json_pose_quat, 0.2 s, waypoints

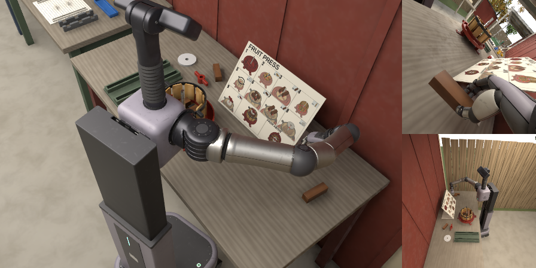R 459 -369 92, 0 0 -100, 9 100 0, 25, tips 13 20 104, 20 57 105, 5 58 105, -8 35 48. Base. Camera -487 -600 1245, 50 40 -77, 62 -78 0
{"arm": {"position": [0.459, -0.369, 0.092], "rotation": [0.001, 0.043, 0.999, 0.000], "gripper": 0.025, "thumb": [0.013, 0.020, 0.104], "index": [0.020, 0.057, 0.105], "middle": [0.005, 0.058, 0.105], "ring": [-0.008, 0.035, 0.048]}, "base": [0.000, 0.000, 0.000]}

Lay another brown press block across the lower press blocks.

{"arm": {"position": [0.449, -0.318, 0.191], "rotation": [0.002, -0.071, 0.997, 0.001], "gripper": 0.011, "thumb": [0.015, 0.041, 0.097], "index": [0.019, 0.046, 0.102], "middle": [0.004, 0.047, 0.101]}}
